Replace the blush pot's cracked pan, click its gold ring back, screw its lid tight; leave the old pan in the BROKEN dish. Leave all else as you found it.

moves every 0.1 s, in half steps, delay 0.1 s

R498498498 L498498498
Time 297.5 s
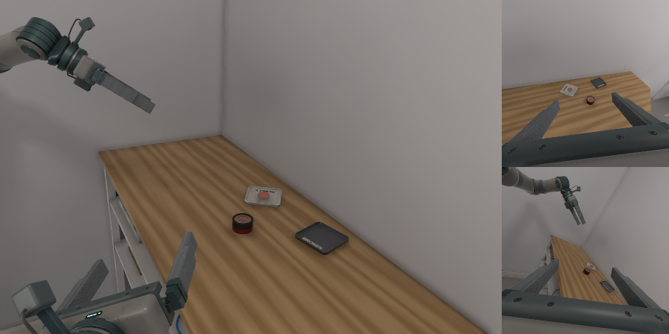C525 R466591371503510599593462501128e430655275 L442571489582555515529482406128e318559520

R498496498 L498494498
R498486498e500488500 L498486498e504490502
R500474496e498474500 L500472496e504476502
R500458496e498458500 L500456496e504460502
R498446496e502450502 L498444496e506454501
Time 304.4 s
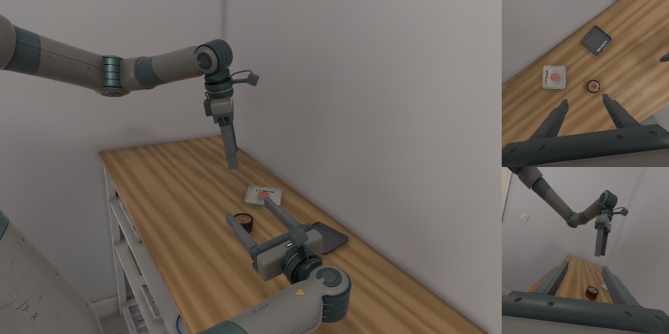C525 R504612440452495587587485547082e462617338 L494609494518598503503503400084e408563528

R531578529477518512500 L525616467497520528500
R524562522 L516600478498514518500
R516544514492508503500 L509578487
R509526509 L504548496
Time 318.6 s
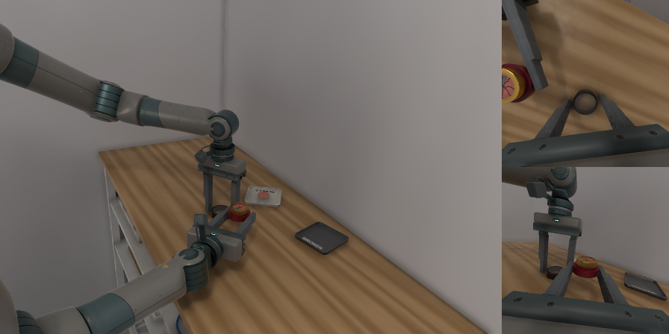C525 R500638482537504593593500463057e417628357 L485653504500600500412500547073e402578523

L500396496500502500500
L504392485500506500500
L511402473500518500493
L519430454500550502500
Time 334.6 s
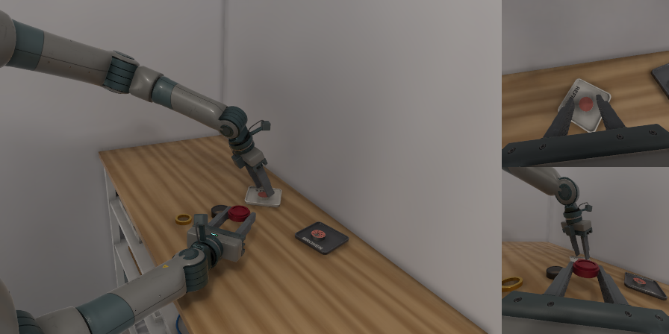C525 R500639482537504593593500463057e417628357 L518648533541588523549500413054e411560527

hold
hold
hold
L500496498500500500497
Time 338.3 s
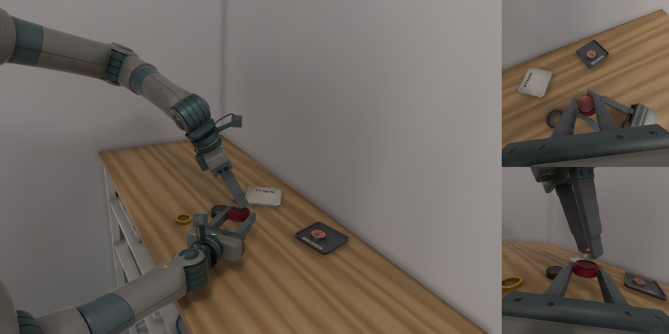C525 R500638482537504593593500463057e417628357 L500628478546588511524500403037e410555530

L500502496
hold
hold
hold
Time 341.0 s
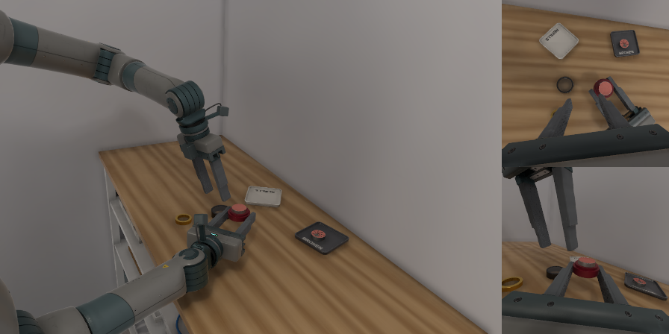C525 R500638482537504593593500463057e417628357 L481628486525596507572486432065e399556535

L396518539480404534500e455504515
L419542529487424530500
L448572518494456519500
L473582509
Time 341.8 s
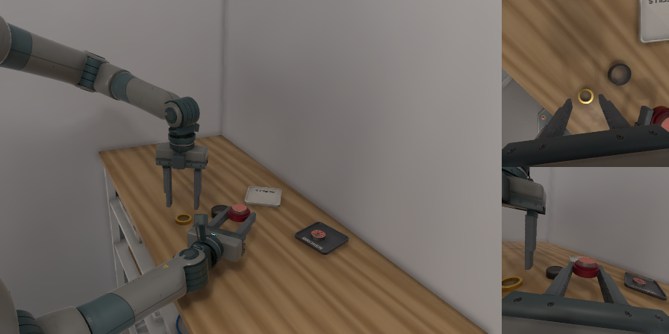C525 R500639482537504593593500463057e417628357 L459644495499600500600501491065e388562537

L500504498
hold
hold
hold
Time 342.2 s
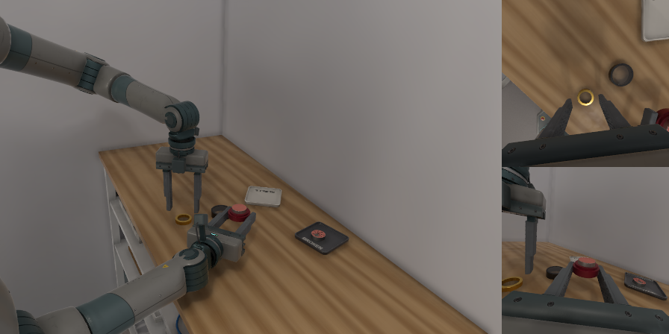C525 R500638482537504593593500463057e417628357 L459646495500600500600500491065e387563537

L500516496
L500534498500500500495
L498544498
L500536498
L498522498
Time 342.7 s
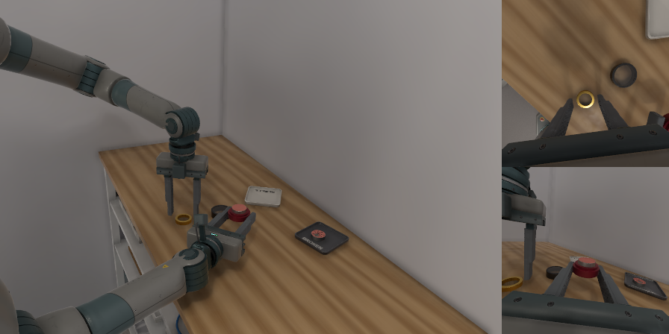C525 R500639482537504593593500463057e417628357 L459651495499600500600501491060e388565536

L500508498
hold
hold
L500498496500500498460
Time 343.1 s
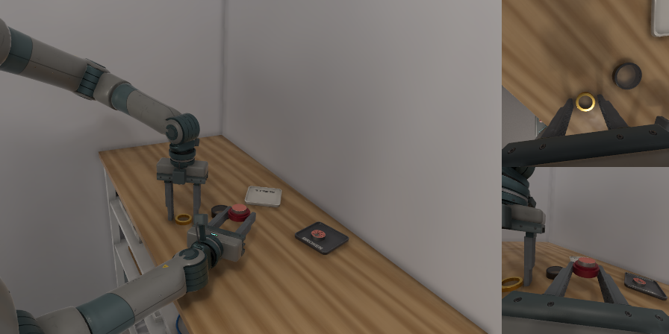C525 R500638482537504593593500463057e417628357 L459654495499600500600501491060e388567535

L498498498500500500460
L498498498502500500460
L498498498502500500490
L500498496500500500490
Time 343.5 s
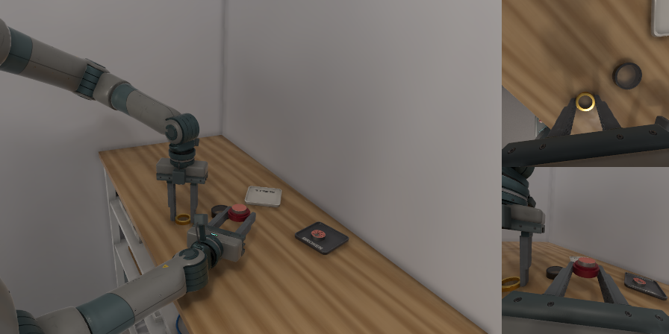C525 R500638482537504593593500463057e417628357 L459654495500600500600500491045e387567535

L500498498500500500490
hold
hold
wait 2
L500476498
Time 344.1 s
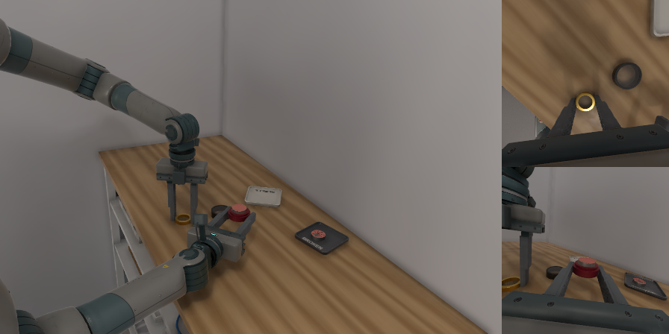C525 R500638482537504593593500463057e417628357 L459654495500600500600500491045e387567535

L500450498
L500412498
L500390496500498500500
L513386491500488500500
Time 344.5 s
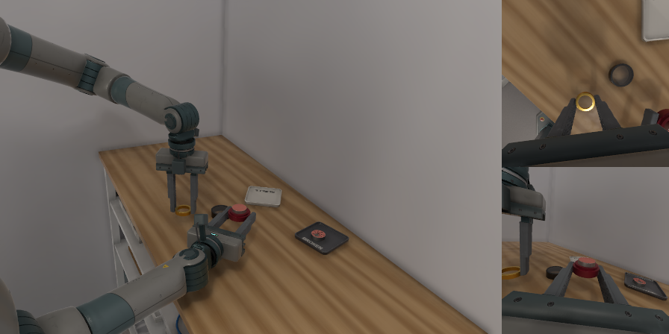C525 R500638482537504593593500463057e417628357 L459644495500600500600500491045e387564537

L528398483500474502500e538460502
L553428472500442502500e563480485
L577458464500412502500
L592482456500390500500
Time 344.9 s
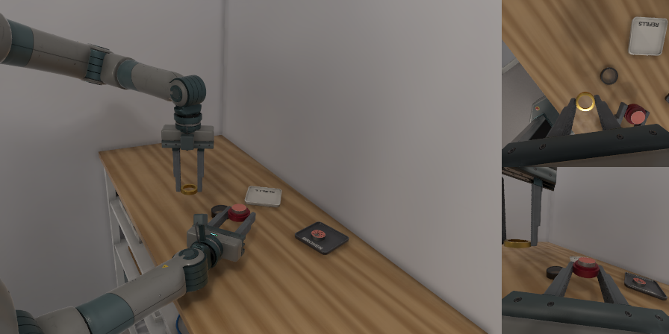C525 R500638482538504593593500462057e417628357 L466628492500600500599500514045e392557538

L599492451500384500500
L601496449502382498500
L601498449502382498500
L596498454502388498500
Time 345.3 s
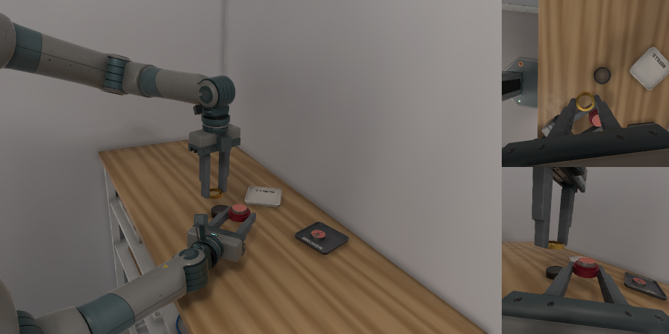C525 R500639482537504593593500462057e417628357 L483627484499600500566501575045e409561528

L584500459502402500500
L557506472500432498500
L530514483500464498500
L511514493500486498500
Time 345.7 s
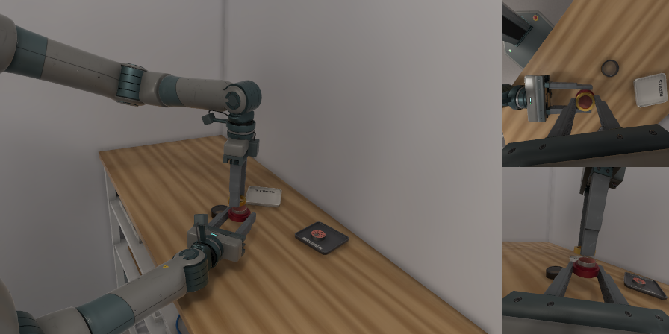C525 R500639482537504593593500462057e417628357 L497628478499600500518500598045e422565517

L504510496
L502506496500498500500
hold
hold
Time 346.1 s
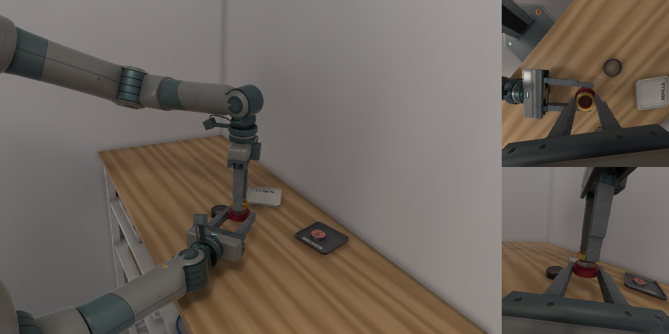C525 R500638482537504593593500463057e417628357 L498630477500600499514501599045e422566516

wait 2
L498500500
L500504500
L500508498
L500508498
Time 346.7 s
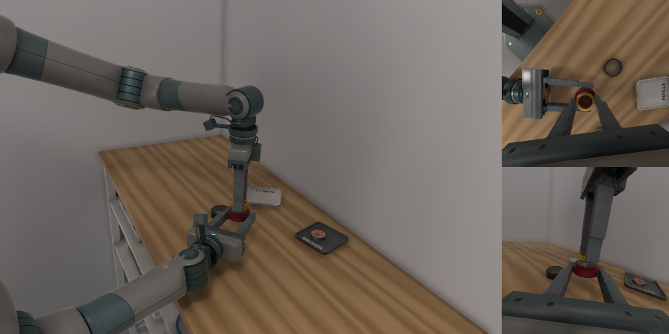C525 R500638482537504593593500463057e417628357 L498630477500600499514501599045e422567515

hold
L498502498
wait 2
L498500498
L496498496
L498498496
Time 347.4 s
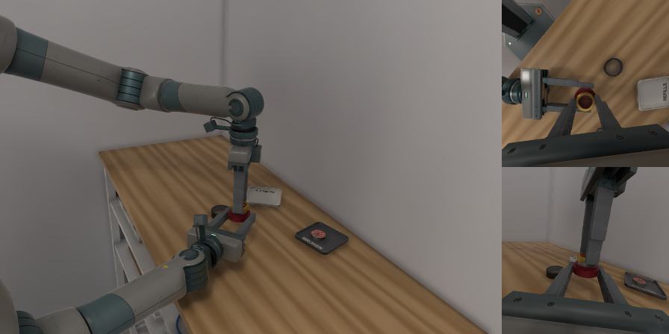C525 R500639482537504593593500463057e417628357 L498631477500600499514501599045e422567515

L498500496502500500500e504494500
L500500498
hold
L500500500
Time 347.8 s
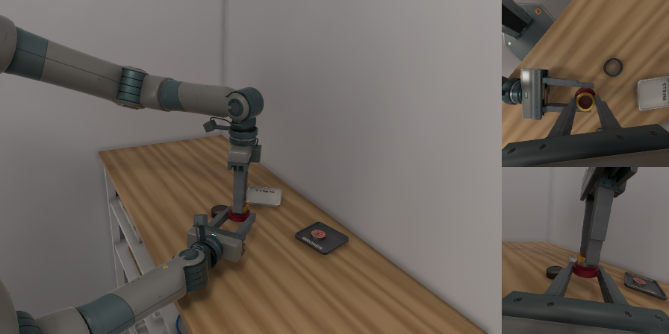C525 R500639482537504593593500463057e417628357 L498631477500600500514500599045e423566515

hold
L498500500
R498496496 L496500498
hold
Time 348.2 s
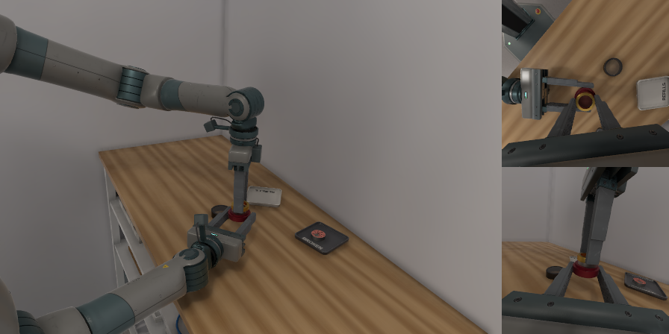C525 R500639482537504593593500463057e417628357 L499631477500600500514500599045e423566515

L496500496
hold
L498500498
L498502498
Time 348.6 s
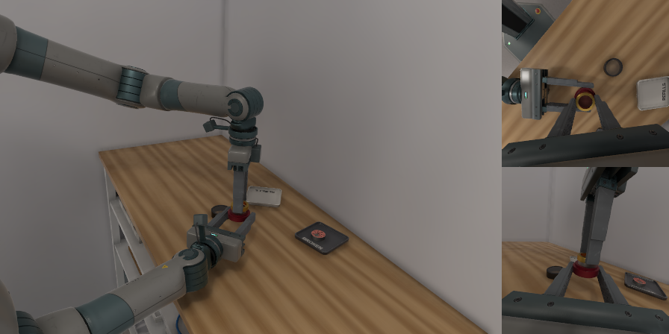C525 R500639482537504593593500463057e417628357 L498631477500600500514500599045e423566516

L498504498
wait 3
L496500498
hold
L496500496
L500500496
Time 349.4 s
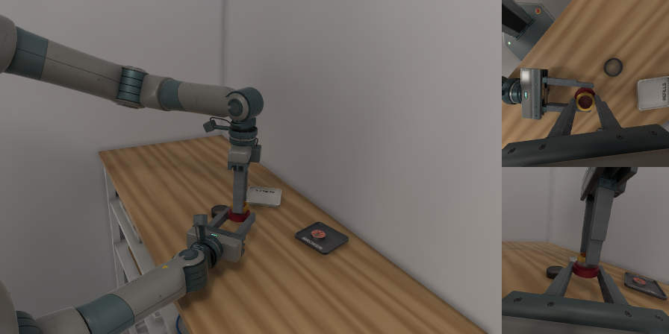C525 R500639482537504593593500463057e417628357 L498631477500600500514500599045e422566516

hold
L502500498
L502500500
L500500502
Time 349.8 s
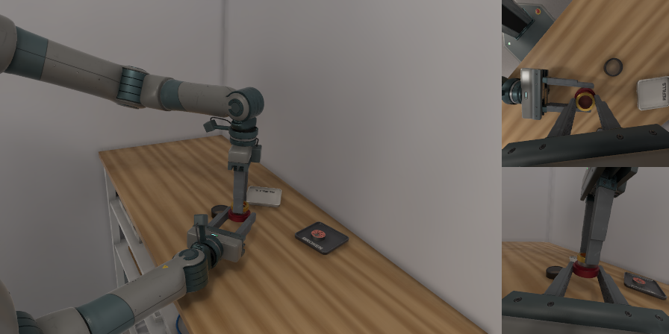C525 R500639482538504593593500462057e417628357 L499631477499600500514500599045e423566515

L496500502
L494500503
L494500499
L493500495
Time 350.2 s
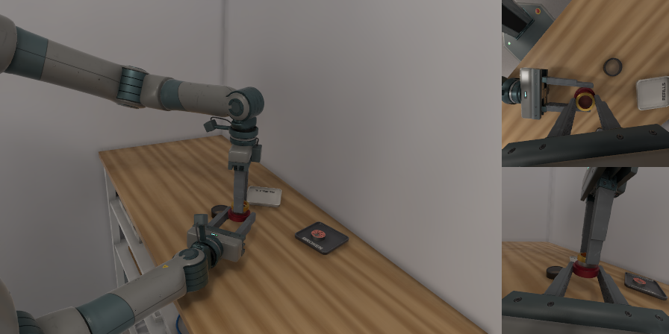C525 R500639482537504593593500463057e417628357 L499631478500600500514500599045e422566516

L497500494
L500500496
L500502498
L500504498
